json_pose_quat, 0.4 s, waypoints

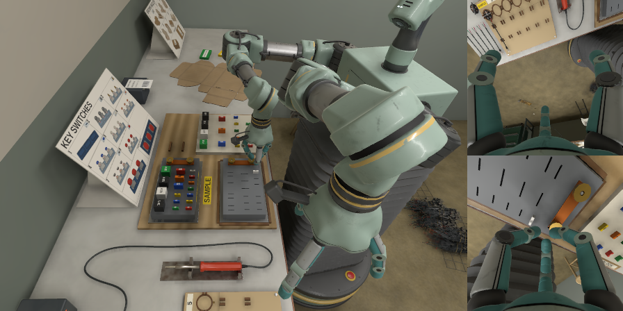R 378 -33 88, 0 0 -100, -19 -98 0, 16, tips 0 -17 145, 12 9 145, -12 10 145. L 430 440 353, 0 0 -100, 0 -100 0, 142, tips 0 82 147, 71 -41 147, -71 -41 147. Base. Camera 617 605 754, -17 -69 -70, -98 21 4
{"right": {"position": [0.378, -0.033, 0.088], "rotation": [0.002, -0.995, 0.096, -0.001], "gripper": 0.016, "thumb": [0.000, -0.017, 0.145], "index": [0.012, 0.009, 0.145], "middle": [-0.012, 0.010, 0.145]}, "left": {"position": [0.430, 0.440, 0.353], "rotation": [0.001, 1.000, 0.000, -0.001], "gripper": 0.142, "thumb": [0.000, 0.082, 0.147], "index": [0.071, -0.041, 0.147], "middle": [-0.071, -0.041, 0.147]}, "base": [0.000, 0.000, 0.000]}

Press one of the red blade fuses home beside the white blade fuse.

{"right": {"position": [0.361, -0.153, 0.089], "rotation": [0.001, -0.996, 0.092, -0.001], "gripper": 0.027, "thumb": [0.000, -0.021, 0.146], "index": [0.018, 0.011, 0.146], "middle": [-0.019, 0.011, 0.147]}, "left": {"position": [0.430, 0.438, 0.353], "rotation": [0.000, 1.000, 0.000, -0.001]}}
